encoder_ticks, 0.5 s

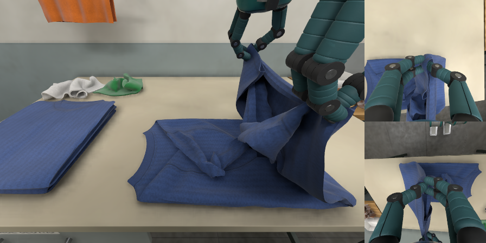R joints 79 55 -56 132 90 -104 1, 323 -146 992, 5 -9 -99, 0 100 -9, 0, tips 0 -4 142, 12 6 145, -12 5 144. L joints 87 4 -50 63 -134 87 -25, 560 -154 994, 43 -16 -89, -7 -99 15, 0, tips 0 7 141, 12 -9 144, -12 -8 144. Torso joints 486. Base. Head 0 35. Camera 196 0 1059, 81 0 -58, 0 -100 0
2942,2676,1408,3545,3074,863,2063,0,0,-4,142,12,6,145,-12,5,144,3042,2095,1479,2766,520,3032,1760,0,0,7,141,12,-9,144,-12,-8,144,486,0,0,2048,2047,2451

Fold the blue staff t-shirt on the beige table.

2929,2708,1417,3554,3076,868,2041,0,0,15,130,12,-12,136,-12,-12,135,3059,2069,1476,2724,520,3019,1758,0,0,-12,130,12,8,136,-12,8,137,486,0,13,2048,2047,2452
